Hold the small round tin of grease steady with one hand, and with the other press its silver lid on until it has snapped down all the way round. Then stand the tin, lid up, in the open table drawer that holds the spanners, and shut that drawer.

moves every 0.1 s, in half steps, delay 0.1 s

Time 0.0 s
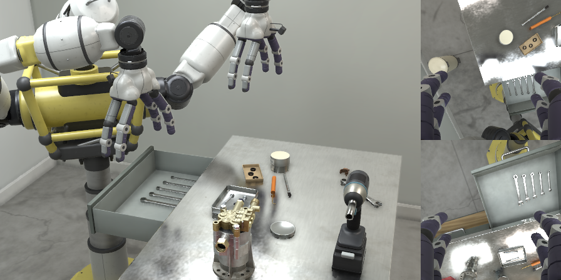C525 R439672633500600500559500581202t529383735i529616735m471616735r471384735e323611636 L537653725500600500441500419202t529617735i529383735m471383735r471617735e537605837

hold
Rt500512505i500494503m500494503r500506503
Rt500558516i500470511m500470511r500530511
Rt500609511i500435516m500435516r500565516
Rt500642483i500421512m500421512r500579512
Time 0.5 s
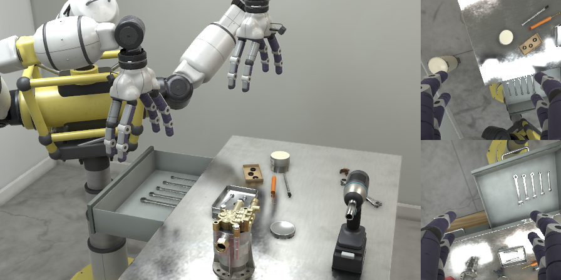C525 R439672633500600500559500581123t529441751i529589745m471589745r471411745e323611636 L537653725500600500441500419202t529617735i529383735m471383735r471617735e537605837

Rt500620462i500428504m500428504r500572504
Rt500568467i500457499m500457499r500543499
Rt500532479i500486499m500488499r500512499
Rt498527480i500478497m500499499r500501499
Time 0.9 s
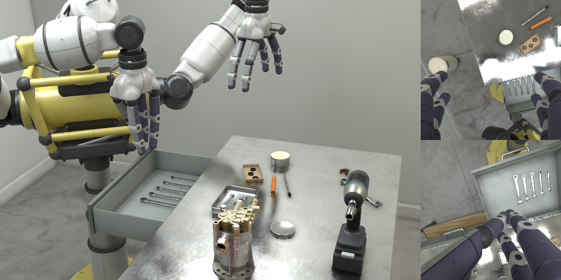C525 R439672633500600500559500581000t529533732i529550752m471521750r471479750e323611636 L537653725500600500441500419202t529617735i529383735m471383735r471617735e537605837

Rt492511491i500455481m500486486r500514486
Rt481485500i500461456m500488459r500512459
Rt475467504i500467432m500492433r500508433
Rt479464506i500475432m500507439r500493439
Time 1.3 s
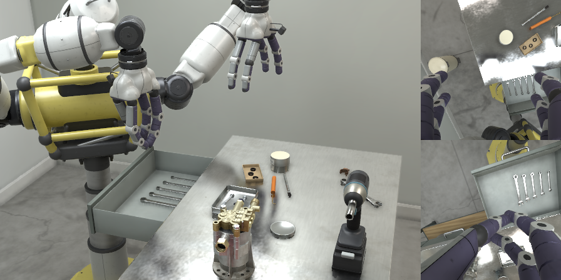C525 R439672633500600500559500581000t517530729i529542736m471510726r471490726e323611636 L537653725500600500441500419202t529617735i529383735m471383735r471617735e537605837

Rt493484500i500487455m500505466r500495466
Rt495492499i500506491m500505485r500495485
Ri500503496m500503495r500497495
Rt497497500i500502496 Lt500499500i500501500m500501500r500499500
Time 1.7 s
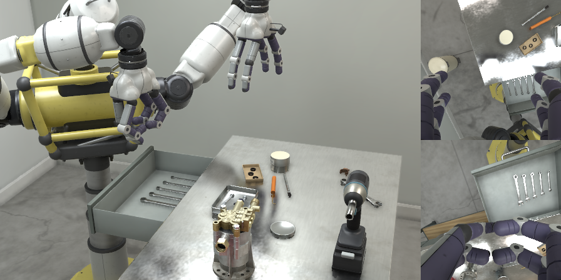C525 R439672633500600500559500581000t502500733i529519679m471516676r471484676e323611636 L537653725500600500441500419202t529617735i529383735m471383735r471617735e537605837

R500500500500498500500t500501499 L500502496t500488500i500512500m500512500r500488500
R502500501498494499500i500499498 L499504488498504499500
R505500503499488497500t500501500 L502508476494506499500t500490500i500511500m500511500r500489500
R507498504498482495500t500501501 L502512462489510499500t500494500i500511500m500511500r500489500
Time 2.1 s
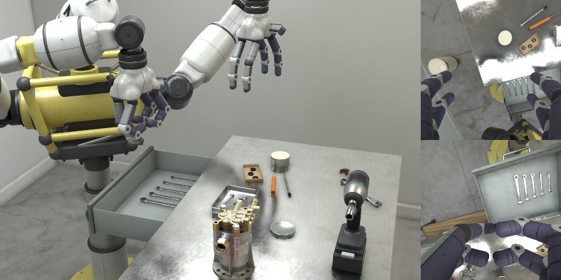C525 R439672634501600500555500583000t501500733i529519674m471518674r471482674e323611636 L537654722501600498439499421184t529605735i529396735m471396735r471604735e539606836

R509498505499476493500t500500501 L503518447486514497500t500495500i500511500m500511500r500489500
R511496506498470492500t500500501i500499499 L503522436484516496500t500494500i500511500m500511500r500489500
R512498507498464492500t500500501 L503526427480518496500t500493500i500511500m500511500r500489500e537528481
R514498508496462491500 L504528420477520497500t500492500i500511500m500511500r500489500e542534482
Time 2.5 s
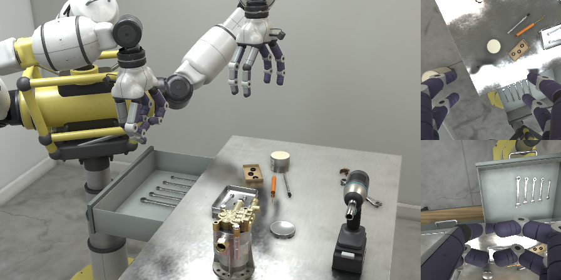C525 R441672634506600499539499592000t500500734i529519673m471518674r471482674e322612635 L538657711502599490432494427165t529598735i529408735m471408735r471593735e544608832

R516498509499464490500 L506528421477520497500t500492500i500511500m500511500r500489500e544540481
R514496508499464490500 L507526420477522497500t500492500i500511500m500511500r500489500e545544479
R512498507499462490500 L505526419475522496500t500491500i500511500m500511500r500489500
R514498508497462489500 L504528420475520496500t500491500i500511500m500511500r500489500
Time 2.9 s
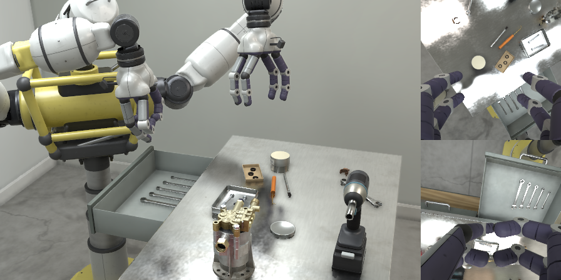C525 R445671636512599499512500599000t500500734i529518673m471518674r471482674e320615632 L539663693502597475421486440141t529587735i529421735m471421735r471579735e552614827

R515498506497464489500 L504528420475520496500t500491500i500511500m500511500r500488500
R514496508499462490500 L504528420475520496500t500491500i500512500m500512500r500488500
R514498508499462490500 L506528417475520496500t500490500i500512500m500512500r500488500
R513500505499464490500 L507528420478520495500t500490500i500511500m500511500r500489500
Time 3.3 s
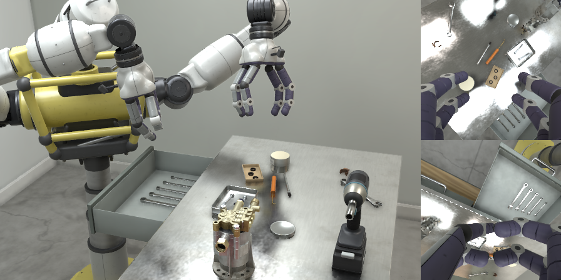C525 R448670638519598501483502599000t500500734i529518673m471518674r471482674e319620629 L540669676500592460413481455115t529576735i529435735m471435735r471565735e562624820

R514498508497464489500 L506528421478520495500t500490500i500505500m500505500r500495500e540554472
R514498508497462489500 L505528419475520496500t500489500i500504500m500504500r500496500e538558473
R514498508496462491500 L507530420475520496500t500488500
R515498506496464491500 L507530420475520496500t500498499i500507499m500507499r500493499
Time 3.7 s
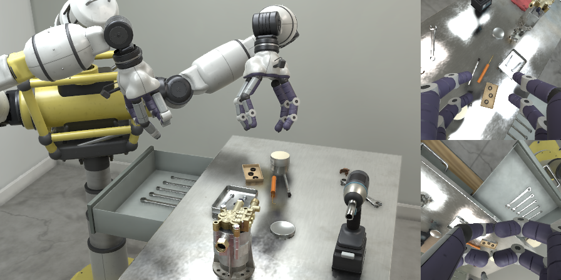C525 R451670639525597505457507590000t500500734i529518673m471518674r471482674e318625626 L541675658496585448406479472094t529562735i529443735m471443735r471557735e570634813

R515498506494464490500 L506530417475520496500t500493499i500515498m500515498r500485498
R514498508492464489500 L506528417478520495500t500496499i500504499m500504499r500496499
R514498508491466488500 L507528420478520495500t500497501i500495501m500495501r500505501
R514498508489466487500 L508528418476520494500i500491501m500491501r500509501
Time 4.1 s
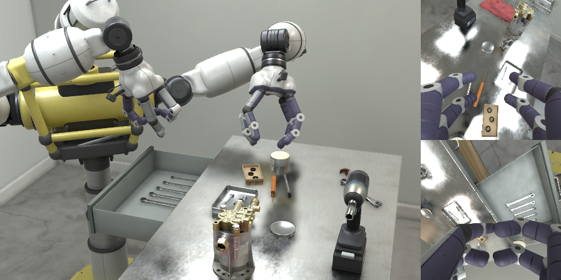C525 R455669641530595507435515574000t500500734i529518673m471518674r471482674e319629624 L542680641490577438403479490077t529555734i529452734m471452734r471548733e578647804

R514498508487466486500 L508530418475520496500
R514498508487468486500 L507528420477518497500e518550467
R512498507489470487500 L507526424479518498500t500500499e511526472
R510498507490472490500 L507522429480516496500
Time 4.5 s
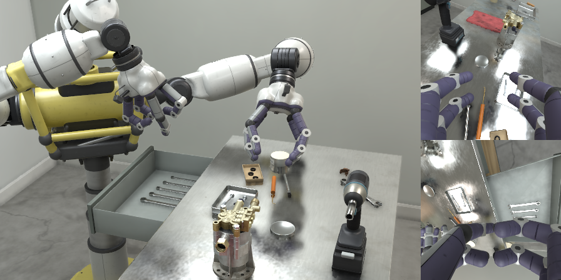C525 R458669643538592507420529552000t500500734i529518673m471518674r471482674e318634621 L543687622481567428402482510086t529556735i529444735m471444734r471555734e583657794

R509498505491472491500 L508522434480514496500
R509500505491474491500 L507520440481512497500
R510500503492476489500 L506520442483512498500
R511498506492478489500 L506518442483514498500
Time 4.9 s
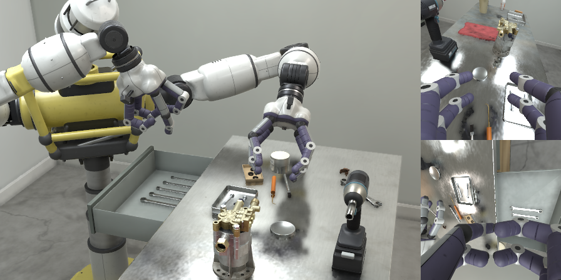C525 R460668644542591508414537535000t500500734i529518673m471518674r471482674e317637620 L544690610475560424403486521086t529556734i529444735m471444734r471555734e583657790

R509498505491478491500 L506520442483512498500
R509498505491478491500 L507520445483512498500e502494467
R509498505491476491500 L505520444483512498500e499486463
R510498503491476491500 L507518445485512499500e499486459
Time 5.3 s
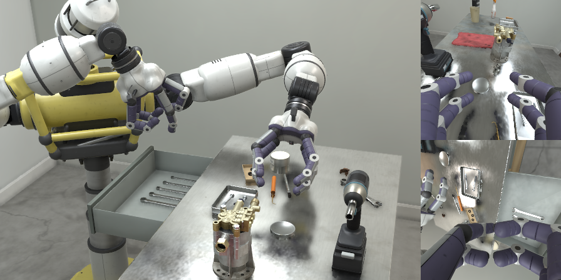C525 R462668645546588509412544518000t500500734i529518673m471518674r471482674e317640619 L545694598468553421406490532086t529556734i529444735m471444734r471555734e584654783

R511500506491476491500 L507520445486512497500e500492457
R511498506491476491500 L506518446486512497500e501500455
R511500506490474490500 L505520448486512497500e501506455
R513498505491472488500 L507518449485510499500e501508455
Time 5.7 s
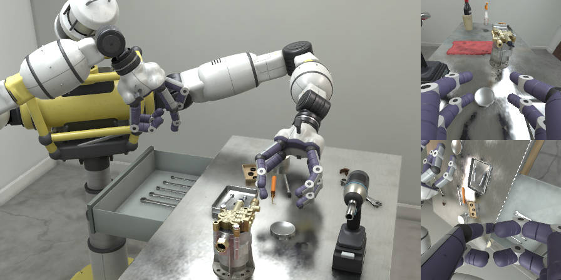C525 R465667646550586512414551495000t500500734i529518673m471518674r471482674e318645617 L545698585460545420410497543086t529556734i529444735m471444734r471555734e584652770

R512500504491474488500 L505514462489506499500e503516465
R510498503491478491500 L503508474492504498500
R505498503494484494500
R505500503497490496500
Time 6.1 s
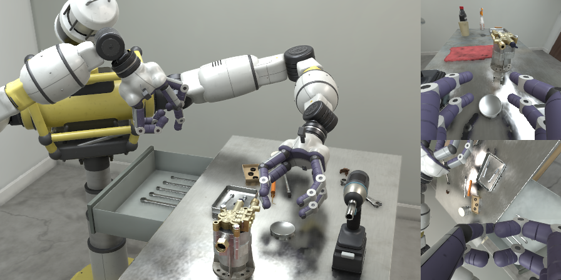C525 R467667647553583515419555479000t500500734i529518673m471518674r471482674e318648616 L546700580457541420412500547086t529556734i529444735m471444734r471555734e584654765

L500500500
hold
hold
hold
L498508499t500498500i500503500m500503500r500497500
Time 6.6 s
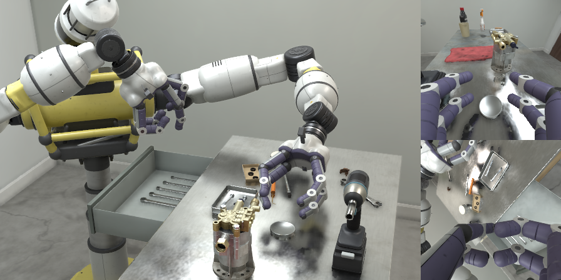C525 R468667647553583516421556476000t500500734i529518673m471518674r471482674e318649616 L546700579457541419412500547086t529556734i529444735m471444734r471555734e584655765

L497518496t500495500i500507499m500507499r500493499
L497534494t500498500i500503500m500503500r500497500
L496542491i500499500m500499500r500501500
L495542493
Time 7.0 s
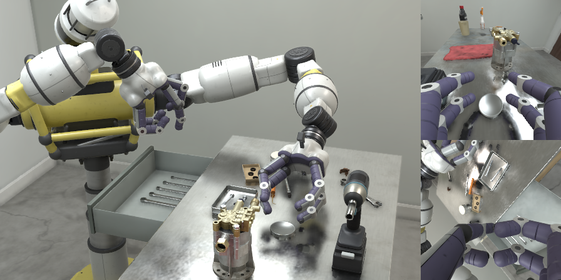C525 R468667647553583516420556476000t500500734i529518673m471518674r471482674e318649616 L545706578457541419412500547080t529553734i529448734m471448734r471552734e584656763

L498536495
L499526497
L500520500
L500514500
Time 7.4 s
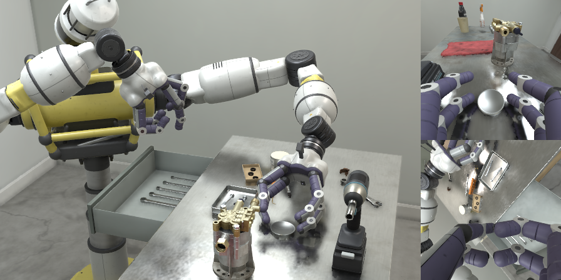C525 R468667647553583516420556476000t500500734i529518673m471518674r471482674e318649616 L545712577457541419412500547082t529554734i529446734m471446734r471554734e585659762

L500508500
L500504500
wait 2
L500506500
L500508500
hold
R500500500
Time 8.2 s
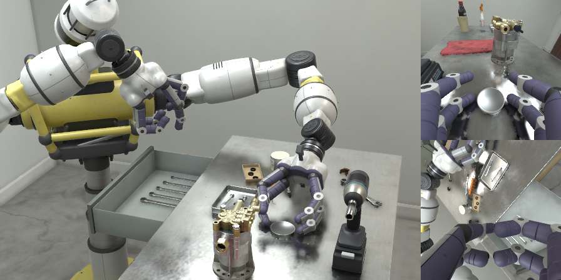C525 R468667647553583516421556476000t500500734i529518673m471518674r471482674e318649616 L545713577457541419412500547082t529554734i529446734m471446734r471553734e585659762

Lm500500501r500501501
hold
Li500501500r500500501
L498506499t500497499i500505499m500505499r500495499
L499502497t500496500r500495499
Li500505500m500506499r500494499
Lt500497500i500504500m500505499r500495499
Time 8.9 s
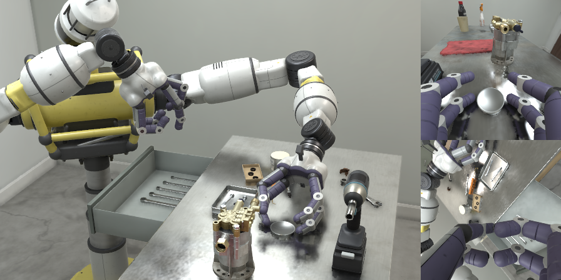C525 R467667648553583516421556476000t500500734i529518673m471518674r471482674e318649616 L545713577457541419412500547076t529551734i529450734m471449734r471551734e585659761

Lt500497500i500504500m500505500r500495500
L500500500t500497500i500504500r500495500
Lt500497500m500505500r500495500
Li500502500
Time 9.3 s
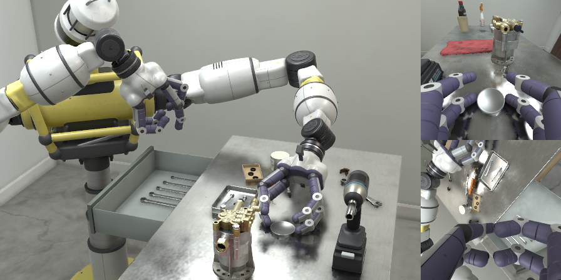C525 R467667647553583516421556476000t500500734i529518673m471518674r471482674e318649616 L545713577457541419412500547068t529547734i529454734m471452734r471549734e585659761

Lr500495499
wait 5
L498496499
L499490502
L502486508
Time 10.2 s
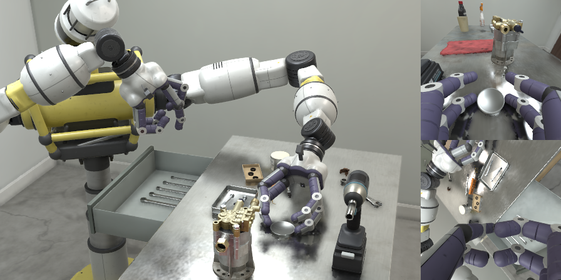C525 R468667647553583516421556476000t500500734i529518673m471518674r471482674e318649616 L545713577457541419412500547065t529546734i529456734m471453734r471547734e585659761

L506486519t500497500i500503500m500505499r500495500
L510484537500502500500r500496500
L514482553500504500500t500500501i500498501m500498501r500502501
L519478574499508502500m500497501
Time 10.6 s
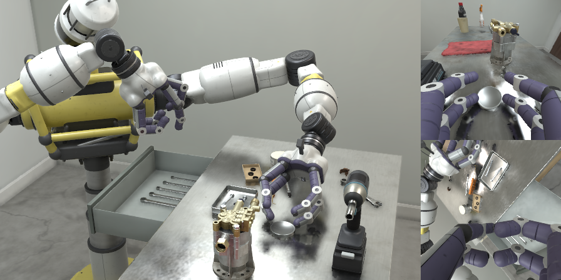C525 R467667647554583516421556476000t500500734i529518673m471518674r471482674e318650616 L547709584457541420412501547060t529544734i529458734m471457734r471542734e585661769

L524480590501510503500
L527486601500514500500t500501500
L528490608500516500500
L529494611502516501500
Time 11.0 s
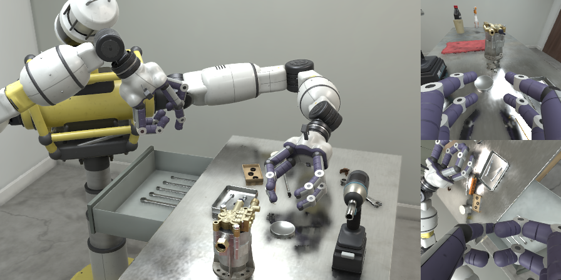C525 R467667647554583516421556476000t500500734i529518673m471518674r471482674e318650616 L551705605451541423416501554065t529545735i529455735m471455734r471545734e586679787

L529496611501518503500
L527496610502518501500e484596551
L528496608502518501500e482578547
L527496610502518501500
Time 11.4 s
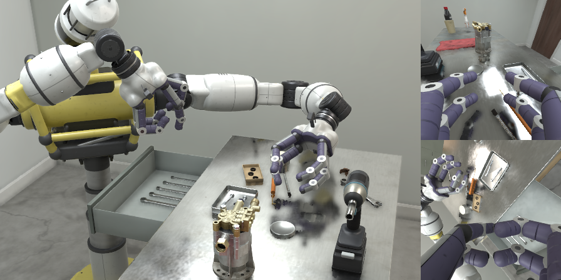C525 R468667647554583516421556476000t500500734i529518673m471518674r471482674e318650616 L556704625445540427421501561066t529546735i529455735m471455734r471545734e584698797

L527496610504520502500
L528496608504520502500
L528494608502518501500e483540523
L527494610502518501500e483534523
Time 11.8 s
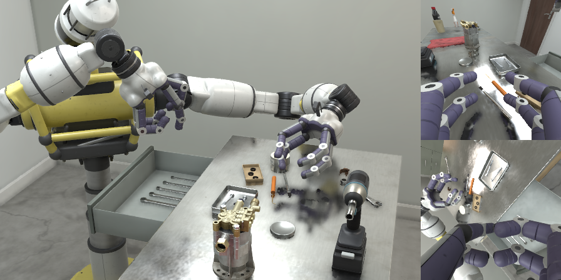C525 R467667647554583516421556476000t500500734i529518673m471518674r471482674e318650616 L562703648437540434428501569066t529546735i529455735m471455734r471545734e579714806

L527494610503520499500e487522520
L528494608503520499500
L528494608504520500500
L527494606504518500500
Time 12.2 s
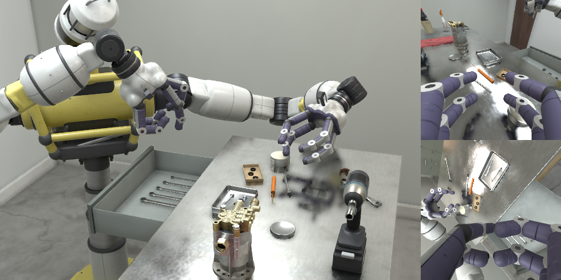C525 R467667647554583516421556476000t500500734i529518673m471518674r471482674e318650616 L568702675429540441437501577066t529546735i529455735m471455734r471545734e573725812

L526494603504518500500e493504512
L521494587503516499500e497498510
L517496573503516499500e501492507
L514498551503512499500
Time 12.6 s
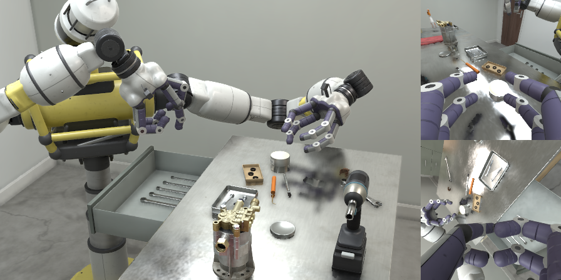C525 R467667648554583516421556476000t500500734i529518673m471518674r471482674e318650616 L572701692425540447443501582066t529546735i529455735m471455734r471545734e571728815

L510498533
L504498518503506499500
hold
hold
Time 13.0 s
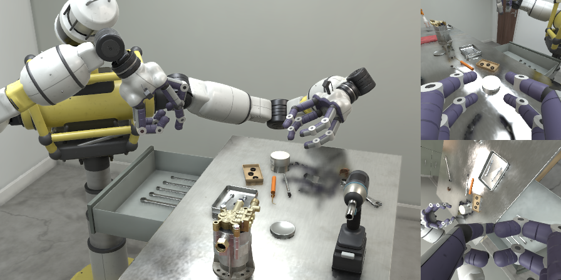C525 R467667647553583516421556476000t500500734i529518673m471518674r471482674e318649616 L574701698423541451446500584066t529546735i529455735m471455734r471545734e571728815

hold
L497498489500500500500t500506500i500494500m500494500r500506500
L494500477499496502500t500509500i500491500m500491500r500509500
L489500458499494502500
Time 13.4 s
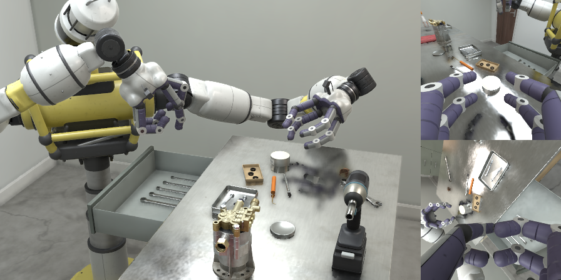C525 R468667647553583516421556476000t500500734i529518673m471518674r471482674e318649616 L573701696423540451446500584075t529551735i529450735m471450734r471550734e572727814

L486502442499490502500
L481502422497486501500e504492497
L476502410496484503500
L473500399496482503500
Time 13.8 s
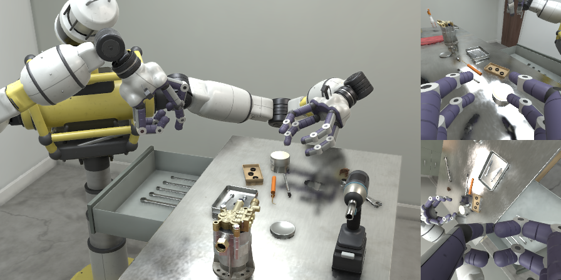C525 R467667648553583516420556476000t500500734i529518673m471518674r471482674e319649616 L569701680426539445440500580083t529554735i529446735m471446734r471554734e573725812

L472502392496478503500
L473502390494478503500e505494491
L472500392494478503500e507488492
L474500393494478503500e508486489
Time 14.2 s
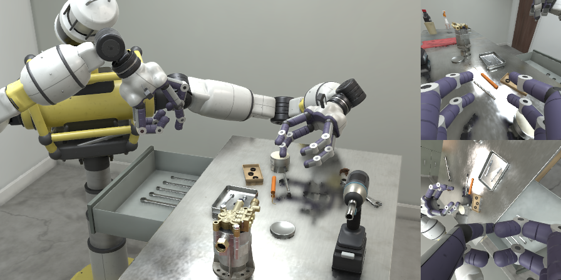C525 R467667647553583516420556476000t500500734i529518673m471518674r471482674e319649616 L565701660432538437432500573083t529555735i529446735m471446734r471554734e575722809

L472502392494476503500e509482487
L472502392494476503500
L472500392494478503500
L471500394492478502500
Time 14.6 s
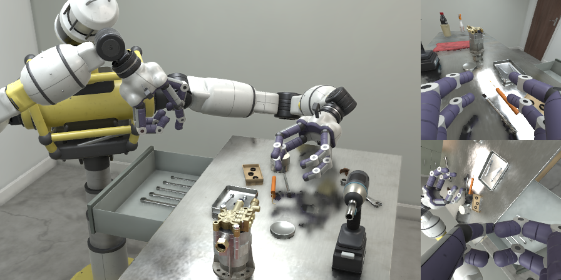C525 R467667648553583516420556476000t500500734i529518673m471518674r471482674e319649616 L559702637441535428422500563083t529555735i529446735m471446734r471554734e579714805

L470500391493478501500e519444474
L471502394495478502500e520430468
L472502392495478502500e520410459
L473504394494480503500
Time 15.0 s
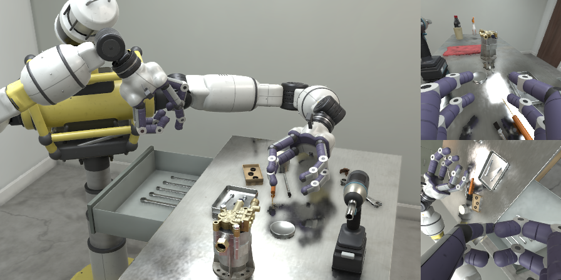C525 R467667648553583516420555476000t500500734i529518673m471518674r471482674e319649616 L553702614450533420415500553083t529555735i529446735m471446734r471554734e584700797

L474506402495482502500
L479510413496486503500
L482514424497490501500
L487518432498492499500
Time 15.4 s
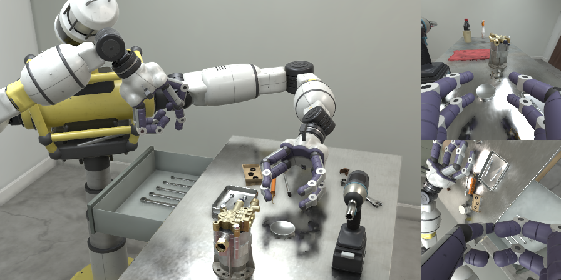C525 R467667647553583516420556476000t500500734i529518673m471518674r471482674e319649616 L548703594458530415410499544083t529555735i529446735m471446734r471554734e587675785

L487520436498492499500
L486520442
L488518455
L494512469
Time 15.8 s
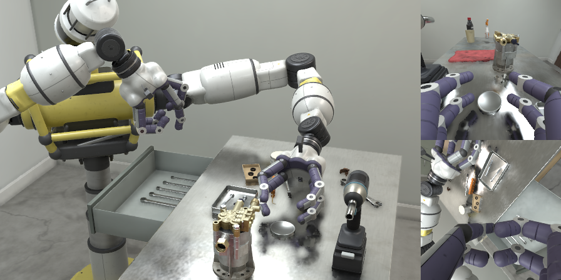C525 R467667647553583516420556476000t500500734i529518673m471518674r471482674e319649616 L546707581461530413409500541083t529555735i529446735m471446734r471554734e586664772

L498504487
hold
L500500500
hold
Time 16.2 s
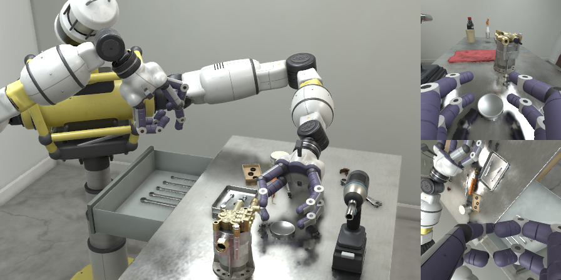C525 R468667648553583516421556476000t500500734i529518673m471518674r471482674e318649616 L545708578461529413409500541083t529555735i529446735m471446734r471554734e586663767

Lt500499500i500501500m500501500
L500504500t500496499i500505499m500505499r500495499
L500510500t500499500i500501500m500500501r500500501
L500520500t500497500i500504500m500504500r500496500
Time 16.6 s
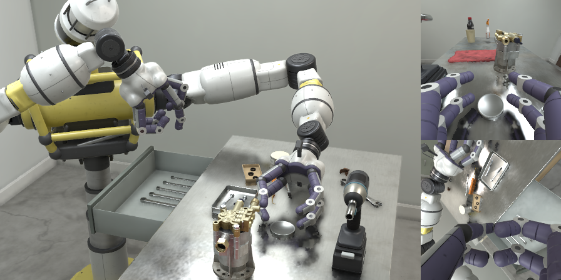C525 R467667648553583516421556476000t500500734i529518673m471518674r471482674e318649616 L545708578461529413409500541079t529552734i529448734m471448734r471552734e586663767

L500526500t500500501i500499501m500499501r500500501
L500522500
L500516500i500499500m500499500r500501500
hold
